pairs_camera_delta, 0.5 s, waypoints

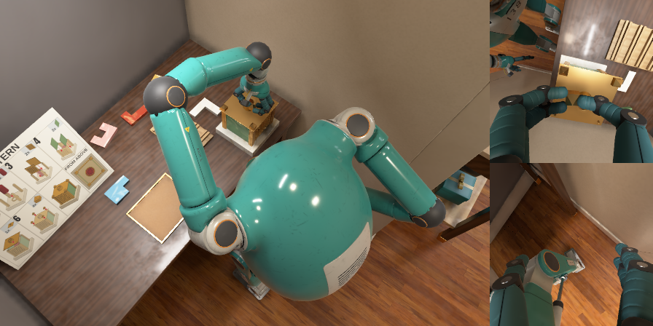R 296 128 1541, -29 12 95, 96 -3 29, 126, tips 0 -75 146, 12 74 147, -12 74 147. L 25 -175 1181, -4 44 90, -89 -42 17, 12, tips 0 16 129, 12 -13 131, -12 -13 131. Base. Camera 2012, 3 -43 -90

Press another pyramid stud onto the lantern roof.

R: position x=+0 y=+0 z=+0 thumb thumb_x=+0 thumb_y=+0 thumb_z=+0 index index_x=+0 index_y=+0 index_z=+0 middle middle_x=+0 middle_y=+0 middle_z=+0 | L: position x=+76 y=-49 z=+49 rotation rx=-0.2 ry=+4.5 rz=+9.1 grip=-12 thumb thumb_x=+0 thumb_y=-17 thumb_z=-11 index index_x=+0 index_y=+15 index_z=-9 middle middle_x=+0 middle_y=+15 middle_z=-9 | base forward=+0 left=+0 turn_left=+0.0
